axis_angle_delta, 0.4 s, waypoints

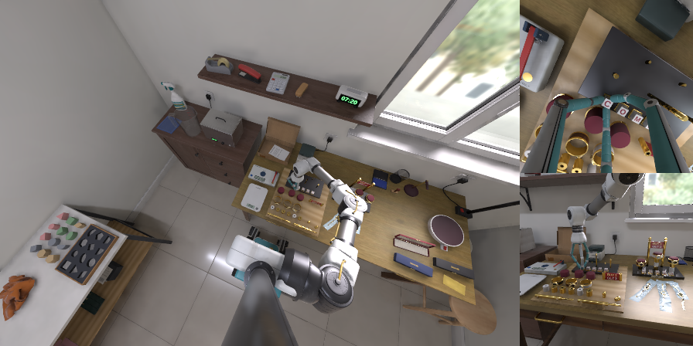R 558 -34 45, 1 -3 -100, 1 -100 3, 14, tips 0 -11 199, 13 8 199, -13 7 199. Base. Camera 34 18 1256, 39 17 -91, 38 -92 0

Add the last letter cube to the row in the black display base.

position: 0.0 0.0 0.0; gripper: 1.6; thumb: 0.0 -0.1 0.0; index: 0.1 0.1 0.0; middle: -0.1 0.1 0.0
